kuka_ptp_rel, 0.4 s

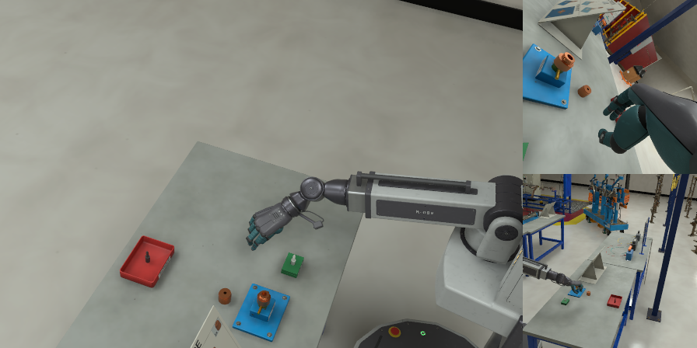R joints -13 78 32 47 -43 -84, 632 243 936, 34 11 -94, 37 90 24, 25, tips 15 27 122, 24 67 123, 6 67 123, -8 31 78, -18 32 70. Torso joints 706. Camera 158 1344 2378, 29 -66 -70, -88 -47 8

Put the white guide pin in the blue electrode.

PTP_REL {A1 2.83, A2 2.42, A3 -14.6, A4 -6.91, A5 -18.40, A6 0.65}
